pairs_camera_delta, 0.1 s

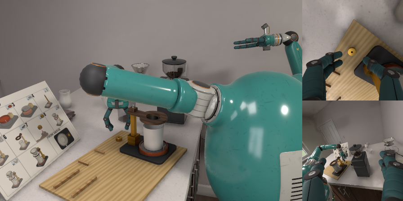R 440 -278 1259, -100 9 -2, -3 -6 100, 126, tips 0 -75 146, 12 74 147, -12 74 147. L -139 112 1125, 0 94 34, 100 0 1, 49, tips 0 34 145, 12 -33 146, -12 -32 147. Base. Camera 579, -1 -94 -35

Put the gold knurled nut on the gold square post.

R: position x=+0 y=+0 z=+0 | L: position x=-1 y=+13 z=+5 rotation rx=+0.2 ry=-0.2 rz=-0.2 grip=-10 thumb thumb_x=+0 thumb_y=-5 thumb_z=+0 index index_x=+0 index_y=+5 index_z=+0 middle middle_x=+0 middle_y=+5 middle_z=+0 | base forward=+0 left=+0 turn_left=+0.0
